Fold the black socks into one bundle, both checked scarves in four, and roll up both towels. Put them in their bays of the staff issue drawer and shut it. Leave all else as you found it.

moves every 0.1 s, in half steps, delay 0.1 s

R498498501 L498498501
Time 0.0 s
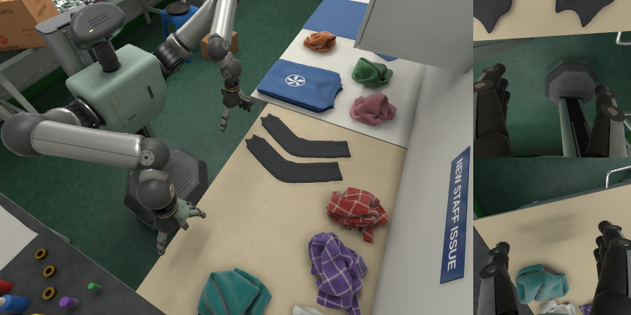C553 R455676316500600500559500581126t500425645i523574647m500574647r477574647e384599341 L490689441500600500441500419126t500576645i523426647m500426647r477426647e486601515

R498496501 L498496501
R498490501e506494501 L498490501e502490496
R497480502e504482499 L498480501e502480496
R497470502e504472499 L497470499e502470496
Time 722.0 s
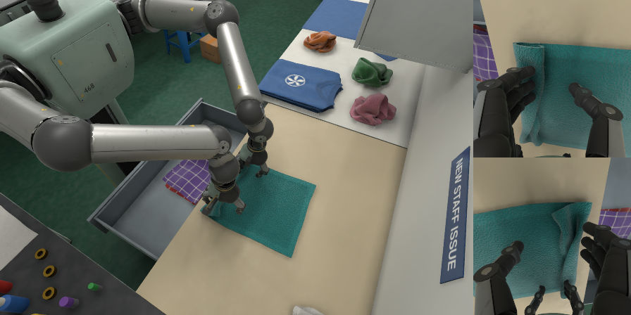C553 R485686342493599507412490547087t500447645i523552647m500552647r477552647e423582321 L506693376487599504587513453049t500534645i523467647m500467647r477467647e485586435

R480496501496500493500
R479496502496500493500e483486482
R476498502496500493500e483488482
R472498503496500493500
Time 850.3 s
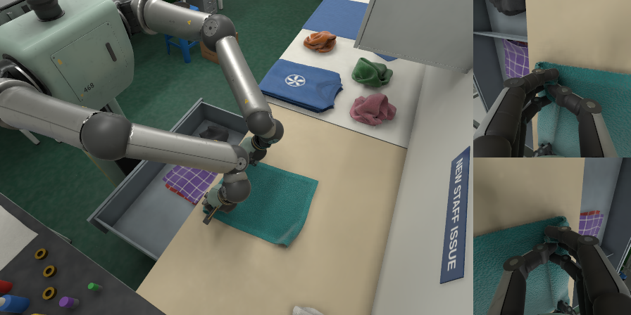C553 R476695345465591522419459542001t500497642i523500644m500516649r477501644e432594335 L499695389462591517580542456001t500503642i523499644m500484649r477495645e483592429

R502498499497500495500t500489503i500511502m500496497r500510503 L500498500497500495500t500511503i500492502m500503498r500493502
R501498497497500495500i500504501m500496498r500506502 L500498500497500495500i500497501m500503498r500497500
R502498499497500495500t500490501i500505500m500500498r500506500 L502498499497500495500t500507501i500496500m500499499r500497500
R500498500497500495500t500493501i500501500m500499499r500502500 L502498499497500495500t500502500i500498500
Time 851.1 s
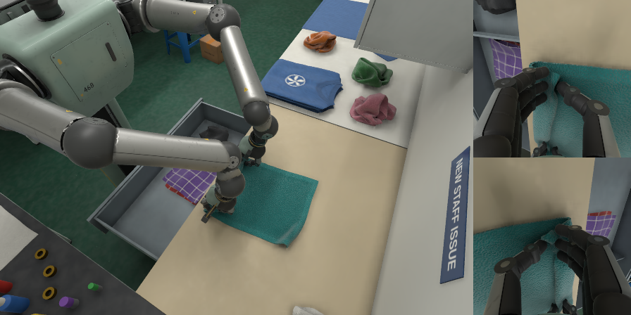C553 R478695344475595517415470544012t500483645i523514647m500512646r477514647e428590327 L501695388472595512584530454013t500516645i523486647m500486647r477486647e487588438

R502498499494500489500t500493500i500503500m500504500r500503500 L502498499493500488500t500502500i500497500m500497500r500498500
R504498498494500489500i500503500m500503500r500504500 L502498499494498489500t500501500i500499500m500499500r500499500
R502498499494500489500t500495500i500503500m500503500r500505500 L502498499495498491500t500503500i500497500m500497500r500497500
R501498497494500489500t500495500i500503500m500503500r500506500 L502498499495500491500t500501500i500499500m500499500r500499500
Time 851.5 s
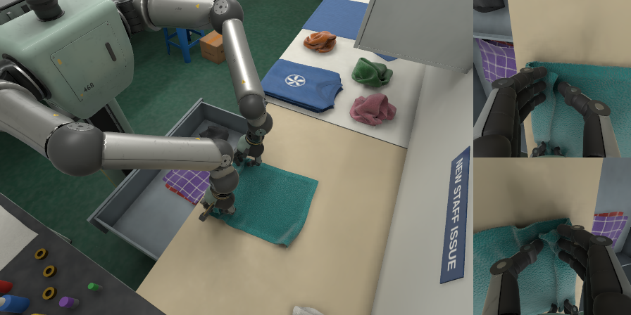C553 R479695343483598512413479546022t500477645i523517647m500517646r477516646e425588322 L502695388480598508586521454017t500518645i523483647m500483647r477484647e489587443

R502498499495500491500t500497500 L502498499495500491500t500503500i500497500m500497500r500497500
R502498499496500493500t500502500i500502500r500504500 L502496499495500491500
R502492499496500493500t500503499i500498500m500499500r500499500 L500492500496500493500m500497500
R500486500497500495500t500506499m500497500r500497500 L500488500497500495500m500500499
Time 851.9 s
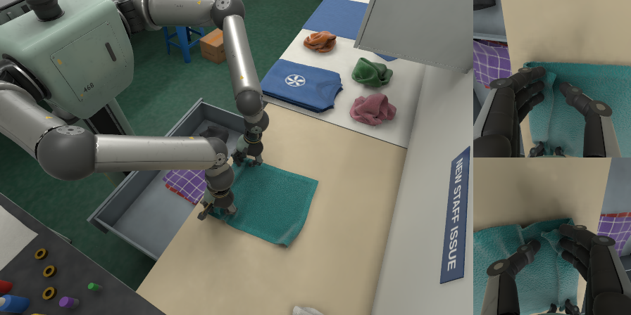C553 R480695343490599509412487546029t500474645i523519647m500520646r477522646e423587319 L502694387487599504587514453022t500520645i523481647m500480647r477481647e490585446

R498484501497500495500 L498486501497500495500t500501500i500499500m500500499
R496486502497500495500i500498499 L498484501497500495500
R498486501497500495500t500500501i500503500m500503500r500501500 L498484501497500495500
R498486501498500496500 L498484501498500496500t500501500m500499501r500499500
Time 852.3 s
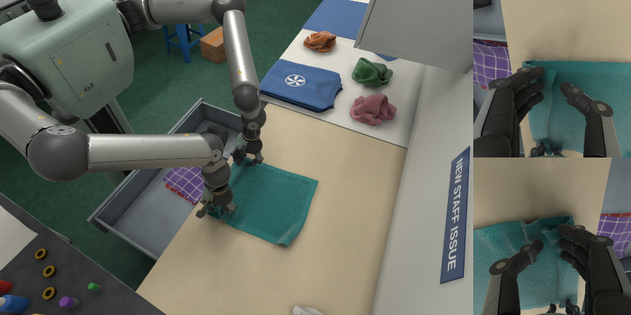C553 R480693343494600507412491547021t500479644i523517646m500517646r477519646e421585317 L503692387491600502588509453024t500521645i523480647m500480646r477480647e490583449

R498484501498500496500 L498486501498500496500
R497484499497500495500 L498486501497500495500
R497484499497502495500 L498484501497500495500
R498486501498502496500 L498484501498500496500
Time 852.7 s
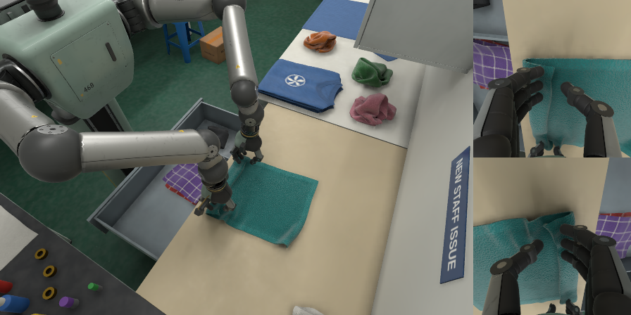C553 R480690343497600505412495547025t500478645i523520646m500521646r477520646e420582315 L503689387494600500588505453026t500522645i523480647m500479647r477479647e490581451

R498490501499500498500 L496490502499500498500
R498496501
hold
hold
